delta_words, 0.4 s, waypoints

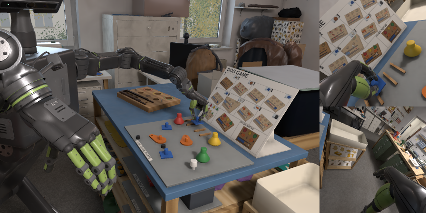R -130 268 365, 0 100 0, 97 0 -25, 96, tips 15 -12 123, 21 106 124, 4 106 125, -13 107 122, -28 104 102. L 195 470 1089, 0 100 0, -100 0 -7, 8, tips 15 -34 124, 24 -57 125, 6 -58 125, -10 -41 57, -21 -41 52. Base. Camera 526, 1 36 93, 100 -4 0

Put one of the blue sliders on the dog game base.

R left 1 L left 46 up 44 away 43 ccw 1 close 8t501490497i499504499m500505498r500500500l500500500 B500500500
